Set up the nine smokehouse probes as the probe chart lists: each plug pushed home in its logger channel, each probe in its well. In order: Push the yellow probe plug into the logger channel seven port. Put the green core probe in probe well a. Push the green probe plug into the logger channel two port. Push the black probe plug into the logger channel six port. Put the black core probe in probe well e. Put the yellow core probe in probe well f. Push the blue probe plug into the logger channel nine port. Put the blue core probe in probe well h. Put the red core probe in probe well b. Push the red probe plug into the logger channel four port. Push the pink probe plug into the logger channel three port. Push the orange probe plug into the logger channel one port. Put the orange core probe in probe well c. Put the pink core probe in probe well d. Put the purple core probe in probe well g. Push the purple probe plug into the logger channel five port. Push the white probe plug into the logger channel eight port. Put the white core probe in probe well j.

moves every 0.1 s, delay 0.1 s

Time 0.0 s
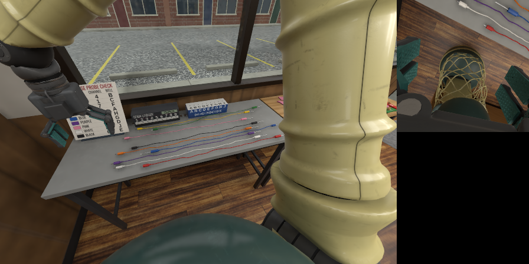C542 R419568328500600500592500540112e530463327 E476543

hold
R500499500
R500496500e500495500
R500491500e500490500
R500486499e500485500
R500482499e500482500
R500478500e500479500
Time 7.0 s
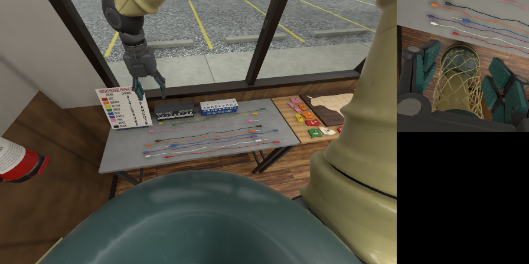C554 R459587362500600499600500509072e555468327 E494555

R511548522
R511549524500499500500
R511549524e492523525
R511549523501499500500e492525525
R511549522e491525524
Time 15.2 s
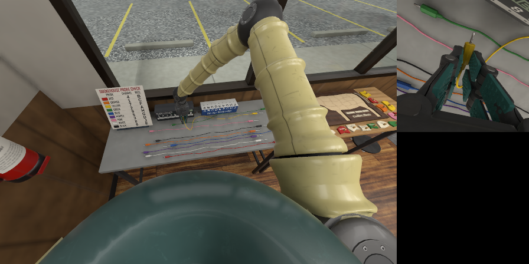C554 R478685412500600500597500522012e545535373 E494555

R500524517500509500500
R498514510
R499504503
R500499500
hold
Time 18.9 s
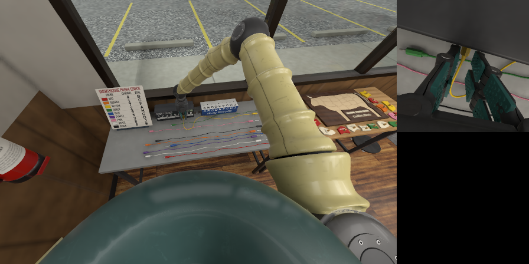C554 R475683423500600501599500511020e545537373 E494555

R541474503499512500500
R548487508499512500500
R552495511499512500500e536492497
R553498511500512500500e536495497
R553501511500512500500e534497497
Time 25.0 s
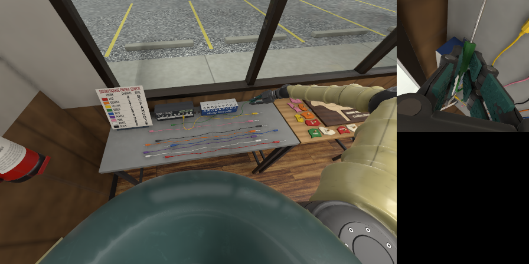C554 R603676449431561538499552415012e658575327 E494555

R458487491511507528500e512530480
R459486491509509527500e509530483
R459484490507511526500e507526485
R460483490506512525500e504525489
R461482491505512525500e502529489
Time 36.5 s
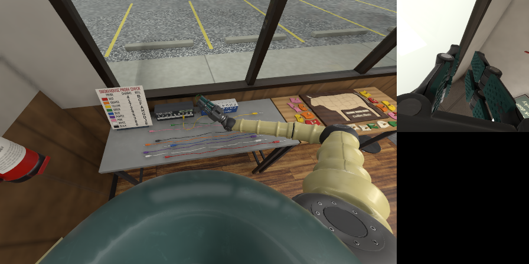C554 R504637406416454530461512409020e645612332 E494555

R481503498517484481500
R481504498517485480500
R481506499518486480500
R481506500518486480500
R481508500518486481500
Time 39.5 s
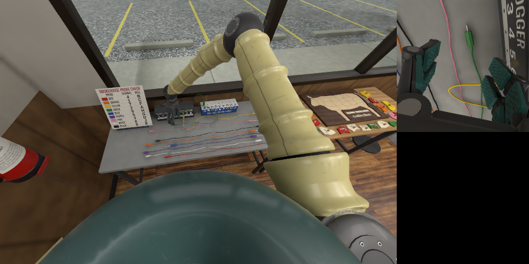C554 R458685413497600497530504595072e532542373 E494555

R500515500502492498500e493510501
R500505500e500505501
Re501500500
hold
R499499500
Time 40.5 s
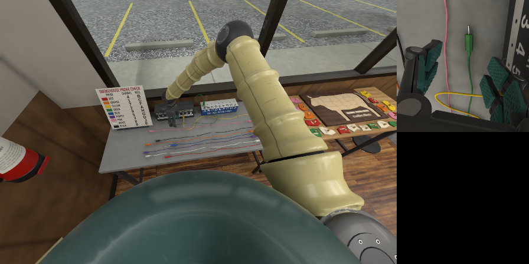C554 R457691414500600500520500598046e529546373 E494555

R499502501500496500500
R499504501500490500500
R499506502500485500500
R498507503500483500500
R498507503500483500500e507512503
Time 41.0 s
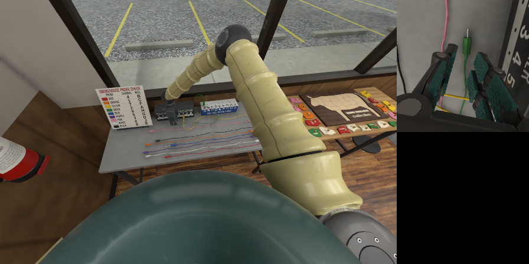C554 R457693415500600500504500600027e530550374 E494555

R498507502501483501500e507514504
R499509502501486501500
R500514501
R499515500
R499513499
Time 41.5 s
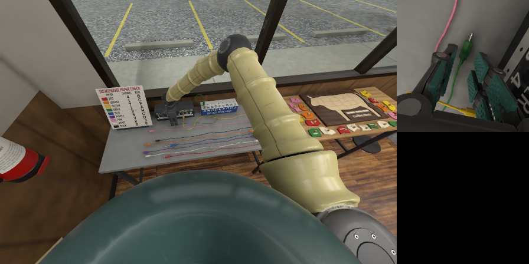C554 R456698416500600500482500598027e531557375 E494555

R500508500
R501506500
R501504500
hold
R500503500500500500472
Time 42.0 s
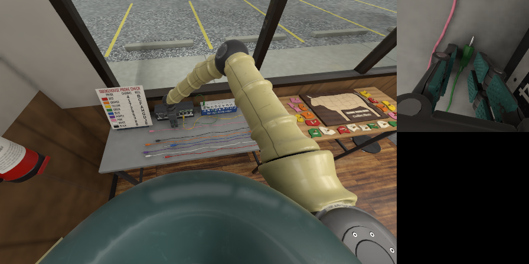C554 R456701417500600500482500598027e530558376 E494555

hold
hold
hold
hold
hold
R503486498500505500500
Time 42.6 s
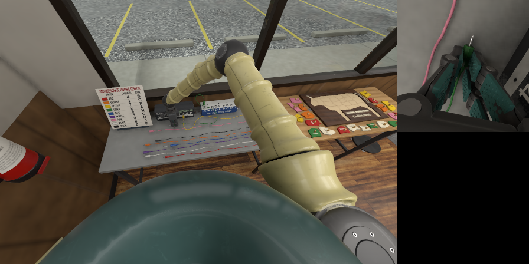C554 R456702417500600500482500598012e530559376 E494555

R506471496500512500500
R505466496500519500500
R502472495499525500500e500475496
R498478494499527499500e496476494
R494481492499528499500
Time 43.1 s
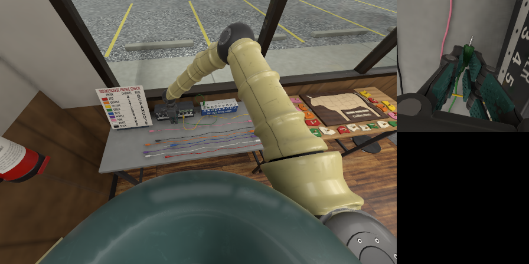C554 R458689415500600501514500599012e531543373 E494555

R489483490499528500500
R486485487500528500500
R484489487500527500500
R482492488500527500500
R481495488499528500500e476492490
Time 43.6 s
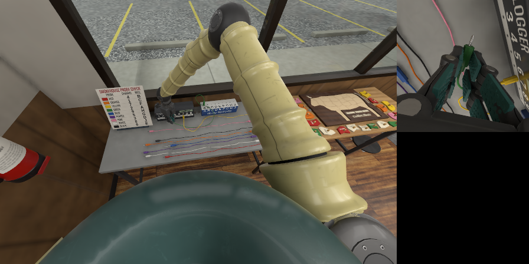C554 R451681409500600500561500579012e519533367 E494555

R481498489499528500500e476495490
R481503493500527500500e474499490
R481508498500527500500e473505491
R486514504500528500500e477511494
R491518509500526500500e488519501
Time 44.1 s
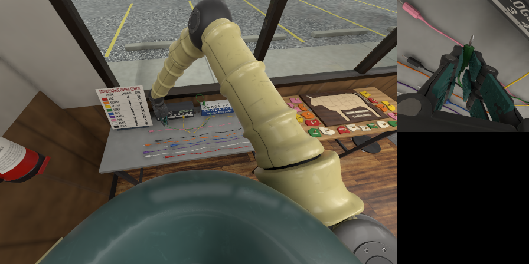C554 R441683406500600500593500538012e505534363 E494555

R496520514500518500500e499527508
R498521516500510500500e501528508
R499514511e500517504
R499505503501501500500
hold
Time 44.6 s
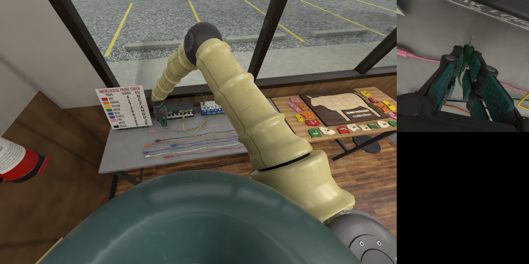C554 R439692411500600499599500515012e505544365 E494555

hold
hold
hold
R500500500
R500499500
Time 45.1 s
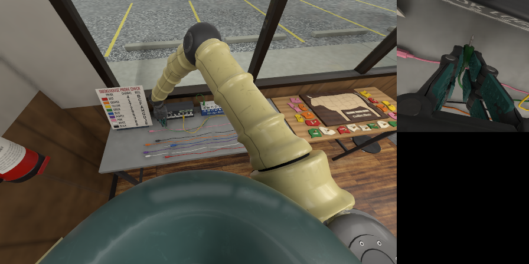C554 R439692411500600500599500515012e504544365 E494555

hold
hold
hold
R496506502
R492512504
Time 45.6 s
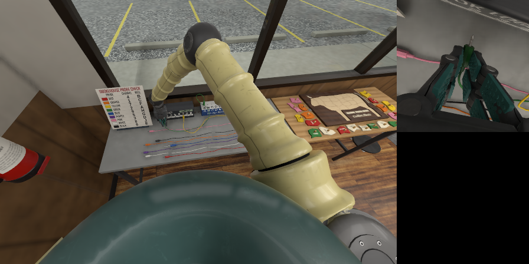C554 R439692412500600500599500515012e504545365 E494555

R492509509
R495502515
R498499513
R499499509
R499499507
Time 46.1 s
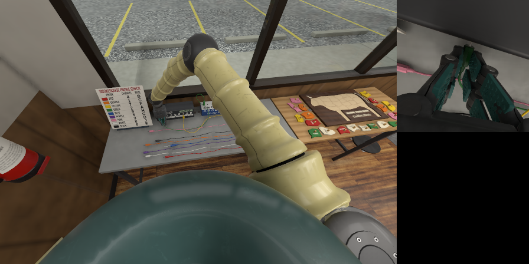C554 R436695417500600500599500515012e503552366 E494555

R499500506
hold
R499500503
hold
hold
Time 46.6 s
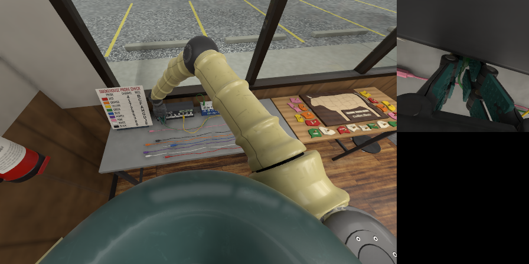C554 R436694419500600500599500515012e503553366 E494555

R499500504
R499500507
R499500509
R498500510
hold
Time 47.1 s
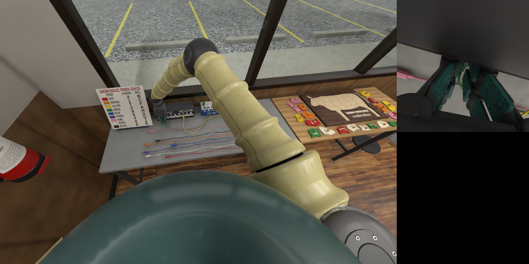C554 R435694421501600499599500515012e503554367 E494555

hold
R499500503
R500500501501500501510
R500500501501500501508
hold
hold
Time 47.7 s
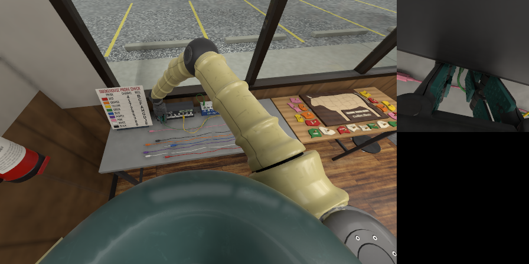C554 R435695421500600500599500514020e504554367 E494555

hold
hold
hold
R501481495500498500500e505482499
R501463490500494500500e509465497
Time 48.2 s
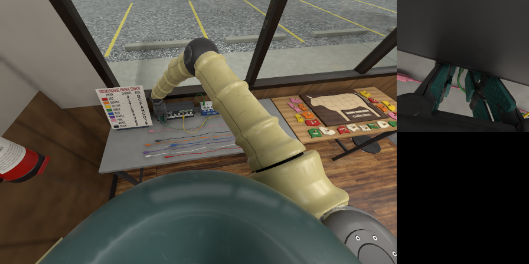C554 R436692420500600500599500516020e505551366 E494555

R501459487500486500500e512465498
R501468484500478500500e513473499
R500477481500474499500e512478499
R499482476500474499500e511481499
R498487472499474500500e508484498
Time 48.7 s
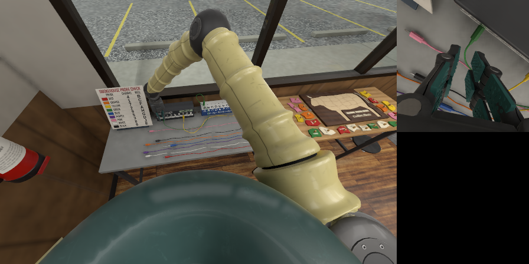C554 R436676411500600501586499551020e510535365 E494555

R498492469499474500500e506487498
R498497468500474500500
R498501469500474500540
R497503469499474500540
R497504469499474500540
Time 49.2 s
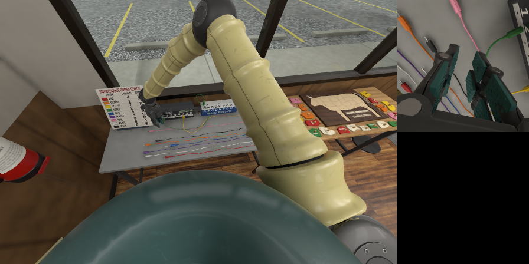C554 R434675394500600500551500586043e512530364 E494555

R498508470500474500529e501502501
R498513472500474500500e499507502
R498519478500475500500e498514504
R499525484500476500500
R499529491500481500500
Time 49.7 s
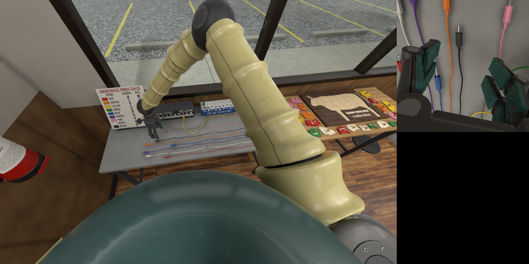C554 R433683381500600500506500600072e511535365 E494555

R500528497500487500500
R500517500500493500500
hold
hold
R500499499
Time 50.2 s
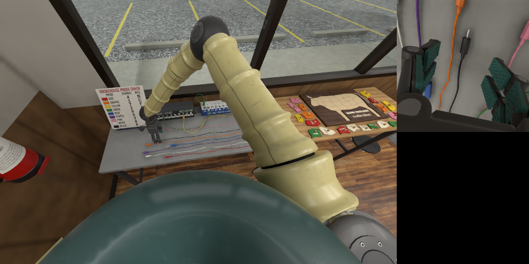C554 R433691381500600500493500600072e510541367 E494555

hold
hold
R499509500500495500460
R499518500500491500460
R499521500500493500460e499520504
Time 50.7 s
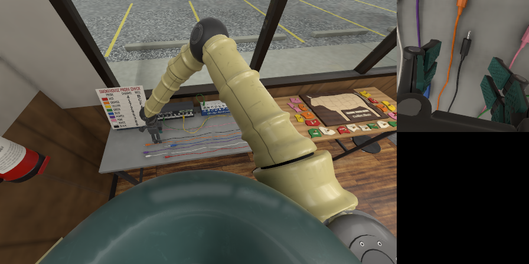C554 R433694381500600500486500599051e509544367 E494555

R499518501500498500475
R500513500
R500509499
R500504500
hold
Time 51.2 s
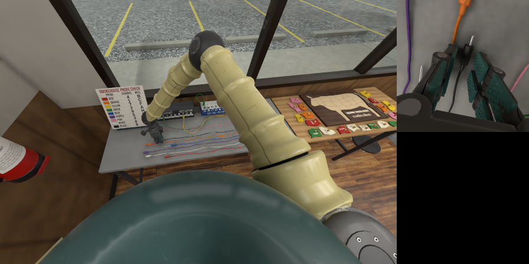C554 R432701381500600500484500599027e508550368 E494555

R501500500500500500473
hold
R500500500
hold
hold
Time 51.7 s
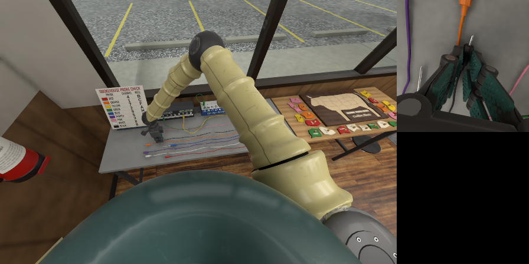C554 R433701381500600500484500599012e508550368 E494555

hold
R504481501500505500500
R509464503500511500500
R514460506500519500500e515464497
R518469508499525500500e515471498
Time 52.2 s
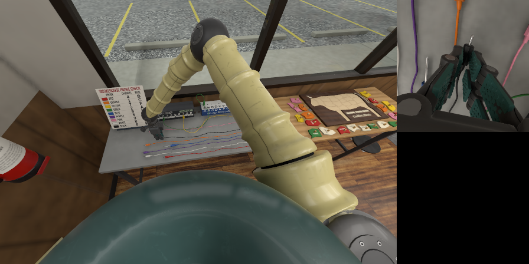C554 R436689382500600501500499600012e511539367 E494555

R521477514499527500500e515475498
R524482518499527500500e515478498
R527488519500527499500e515484499
R528490520500528499500
R529493520500528500500
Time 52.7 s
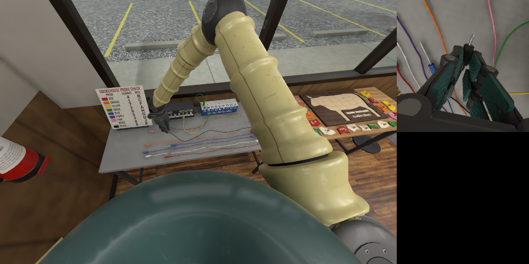C554 R449680391500600500550500587012e519528366 E494555

R528495521500527500500
R529498522500527499500
R528499523500527499500
R526502524500527500500e512499503
R523506525500527500500e510505505
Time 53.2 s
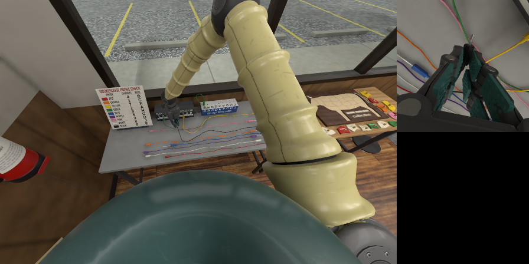C554 R465679403500600500586500551012e526524366 E494555

R518513526500527500500
R511519525500526500500
R503523523501518500500
R498523519501509500500
R499515511501504500500
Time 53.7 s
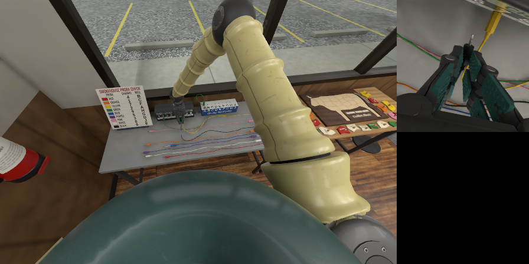C554 R470690415500600500599500515012e525535369 E494555

hold
hold
hold
hold
hold
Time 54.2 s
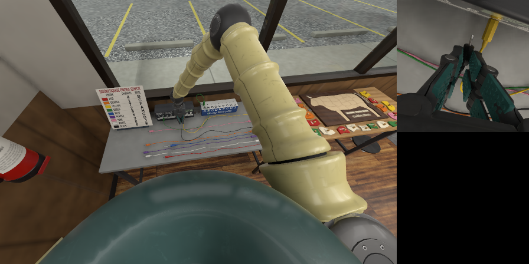C554 R470691416500600501599500514012e524536370 E494555

R495507501
R490512503
R491509508
R495501514
R498498513
